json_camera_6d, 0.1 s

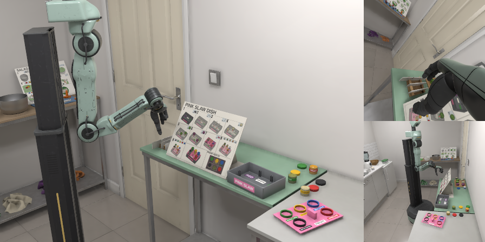R -113 30 2128, 18 86 48, -2 -48 88, 80, tips 20 8 149, 30 105 150, 8 109 150, -13 49 80. Base. Camera 891, -4 -94 -33
{"arm": {"position": [-0.113, 0.030, 2.128], "rotation": [-0.984, 0.166, 0.063, -0.025, -0.479, 0.877], "gripper": 0.080, "thumb": [0.020, 0.008, 0.149], "index": [0.030, 0.105, 0.150], "middle": [0.008, 0.109, 0.150], "ring": [-0.013, 0.049, 0.080]}, "base": [0.000, 0.000, 0.000]}

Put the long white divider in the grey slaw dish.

{"arm": {"position": [-0.111, 0.032, 2.160], "rotation": [-0.962, 0.267, -0.055, -0.180, -0.471, 0.864], "gripper": 0.061, "thumb": [0.020, 0.019, 0.149], "index": [0.030, 0.094, 0.150], "middle": [0.008, 0.098, 0.150], "ring": [-0.013, 0.049, 0.080]}, "base": [0.000, 0.000, 0.000]}
